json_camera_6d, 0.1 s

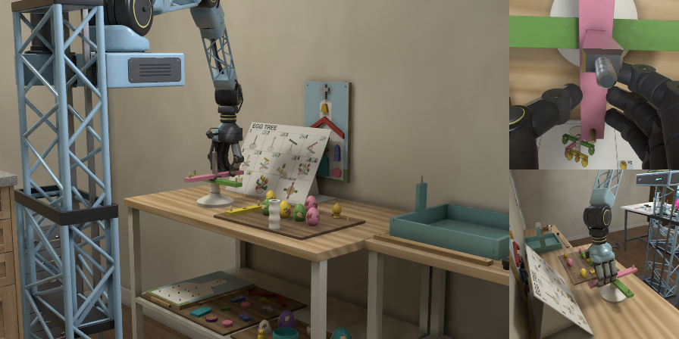R -98 1 2495, -1 99 17, -68 -14 72, 25, tips 0 -25 175, 30 22 178, 0 23 178, -30 24 178. Camera 527, -1 -99 -16
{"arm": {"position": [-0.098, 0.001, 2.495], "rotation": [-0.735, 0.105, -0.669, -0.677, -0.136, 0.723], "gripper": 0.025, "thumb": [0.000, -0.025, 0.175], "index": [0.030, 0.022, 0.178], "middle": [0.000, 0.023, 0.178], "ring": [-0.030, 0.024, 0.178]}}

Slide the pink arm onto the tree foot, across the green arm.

{"arm": {"position": [-0.098, 0.007, 2.496], "rotation": [-0.735, 0.107, -0.669, -0.678, -0.137, 0.722], "gripper": 0.010, "thumb": [0.000, -0.012, 0.171], "index": [0.030, 0.014, 0.175], "middle": [0.000, 0.014, 0.175], "ring": [-0.030, 0.016, 0.175]}}
